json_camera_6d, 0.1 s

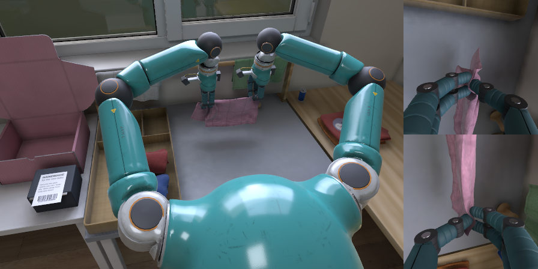R 190 -137 1002, -3 58 82, -19 -80 56, 0, tips 0 -6 142, 12 6 145, -12 6 145. L 12 -112 972, -5 59 80, -20 -79 58, 0, tips 0 7 143, 12 -7 145, -12 -7 145. Base. Camera 721, 0 -76 -65
{"right": {"position": [0.190, -0.137, 1.002], "rotation": [-0.982, 0.136, -0.130, -0.186, -0.804, 0.564], "gripper": 0.000, "thumb": [0.000, -0.006, 0.142], "index": [0.012, 0.006, 0.145], "middle": [-0.012, 0.006, 0.145]}, "left": {"position": [0.012, -0.112, 0.972], "rotation": [-0.979, 0.134, -0.154, -0.199, -0.793, 0.575], "gripper": 0.000, "thumb": [0.000, 0.007, 0.143], "index": [0.012, -0.007, 0.145], "middle": [-0.012, -0.007, 0.145]}, "base": [0.000, 0.000, 0.000]}

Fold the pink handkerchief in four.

{"right": {"position": [0.188, -0.146, 1.024], "rotation": [-0.982, 0.136, -0.129, -0.184, -0.824, 0.535], "gripper": 0.000, "thumb": [0.000, 0.000, 0.140], "index": [0.012, 0.001, 0.143], "middle": [-0.012, 0.001, 0.142]}, "left": {"position": [0.007, -0.120, 0.995], "rotation": [-0.979, 0.134, -0.153, -0.198, -0.809, 0.554], "gripper": 0.000, "thumb": [0.000, -0.001, 0.139], "index": [0.012, -0.001, 0.142], "middle": [-0.012, -0.001, 0.143]}, "base": [0.000, 0.000, 0.000]}
